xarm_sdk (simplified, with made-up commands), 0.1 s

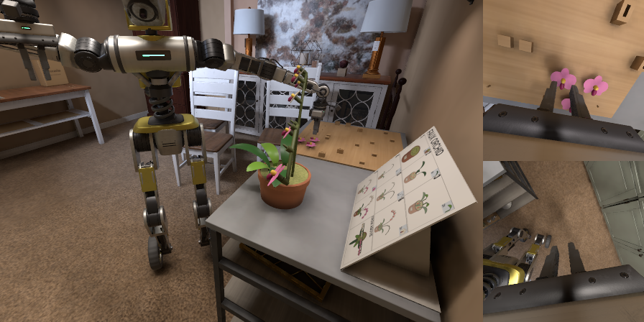R 304 -279 1165, 14 0 -99, 49 -87 7, 19. L 74 745 831, 0 0 -100, 71 -71 0, 26. Base. Camera 1055 63 1244, -85 24 -46, 27 96 0
right.set_servo_cartesian([303.8, -279.1, 1165.4, 175.8, -7.2, 30.0])
right.set_gripper_position(150)
left.set_servo_cartesian([73.5, 745.3, 831.1, 179.9, 0.1, 45.1])
left.set_gripper_position(199)
base.move(0.0, 0.0, 0.0)

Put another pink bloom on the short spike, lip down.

right.set_servo_cartesian([303.7, -279.1, 1165.4, 175.8, -7.2, 30.0])
left.set_servo_cartesian([72.5, 744.3, 820.1, 180.0, 0.1, 45.1])
base.move(-0.2, 0.0, 0.0)
